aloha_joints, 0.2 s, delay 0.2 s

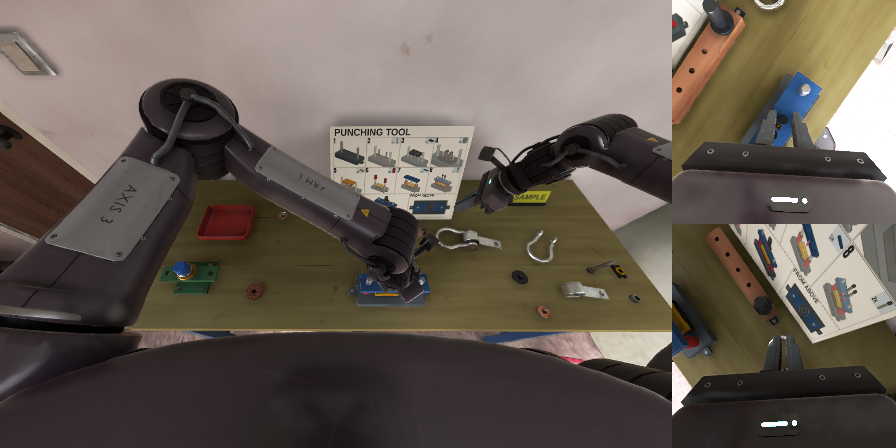R joints 104 74 -115 96 -59 16 -125, 509 -352 152, 21 35 -91, 86 -51 1, 7. L joints 97 -7 -111 108 -53 -19 -39, 311 -168 104, 19 -34 -92, -87 -50 0, 22. Torso joints 774. Base. Head 0 57. Camera 125 -5 651, 54 0 -84, 0 -100 0
[1.689, -0.121, -1.944, 1.891, -0.918, -0.327, -0.677, 0.20, 1.823, 1.293, -2.005, 1.682, -1.028, 0.287, -2.174, 0.06, 0.774, 0.000, 0.000, 0.000, 0.000, 0.995]

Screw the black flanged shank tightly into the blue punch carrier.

[1.762, 0.097, -1.930, 2.050, -0.909, -0.292, -0.738, 0.20, 1.818, 1.069, -2.057, 1.657, -1.091, 0.243, -2.217, 0.39, 0.777, 0.000, 0.000, 0.000, 0.002, 0.992]
